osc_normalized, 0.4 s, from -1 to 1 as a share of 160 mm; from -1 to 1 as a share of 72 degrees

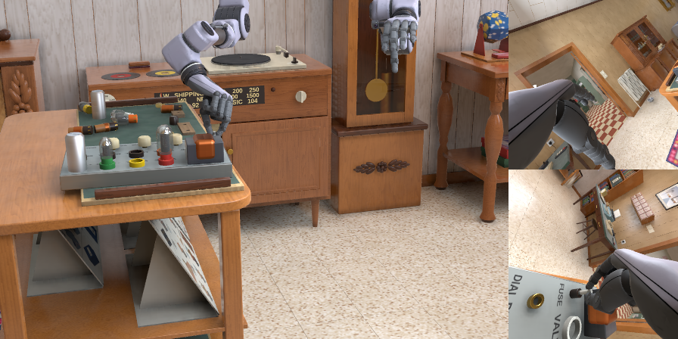R 664 -114 97, 44 3 -90, 8 99 7, 0, tips 15 36 124, 21 55 125, 5 44 69, -12 41 61, -27 38 55. L 455 282 250, 59 4 -80, -80 5 -59, 96, tips 15 12 123, 26 -105 124, 5 -106 125, -16 -106 122, -40 -102 103. Base. Camera 2341 486 573, -91 -27 -31, -28 96 -2

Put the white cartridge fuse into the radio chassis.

[0.000, 0.001, -0.084, 0.000, 0.000, 0.000, 1.00, 0.000, 0.000, 0.000, 0.000, 0.000, 0.000, 0.000, 0.000, 0.000, 0.000, 0.000, 0.000, 0.000, 0.000, 0.000, 0.000, 0.000, 0.000, 0.000, 0.000, 0.000, -1.00, 0.000, 0.000, 0.000, 0.000, 0.000, 0.000, 0.000, 0.000, 0.000, 0.000, 0.000, 0.000, 0.000, 0.000, 0.000, 0.000, 0.000, 0.000]
